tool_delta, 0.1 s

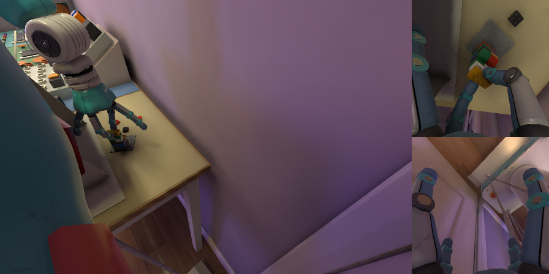R 185 518 -212, -1 100 -1, -68 0 73, 126, tips 0 -73 123, 72 0 123, 0 72 123, -72 0 123. L -243 310 334, 6 100 -5, -7 5 100, 12, tips 0 12 123, 84 0 118, 0 -13 123, -84 0 118. Base. Head 47 45. Camera 1189, 0 71 71, 100 0 0

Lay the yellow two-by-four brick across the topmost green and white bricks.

R500500500r500500500 L500501501500500500488t500495497i500500500m500508496r500500500 B500500500 E500500
